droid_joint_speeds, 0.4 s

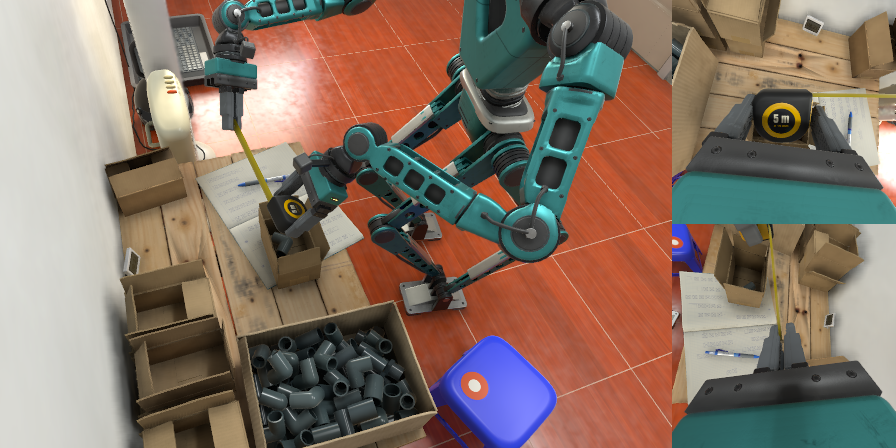R joints 54 2 -35 47 -108 71 -104, 597 34 226, 8 74 -67, 83 32 45, 9. L joints 27 47 -45 112 -160 72 60, 504 247 192, 63 6 -78, 15 -99 4, 77. Torso joints 62. Camera 570 789 918, -17 -56 -81, -98 17 9

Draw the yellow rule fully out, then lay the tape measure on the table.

[0.04, 0.07, 0.03, -0.07, 0.07, 0.06, -0.10, 1.00, 0.00, 0.00, 0.00, 0.00, 0.00, 0.00, 0.00, 0.30, 0.000]
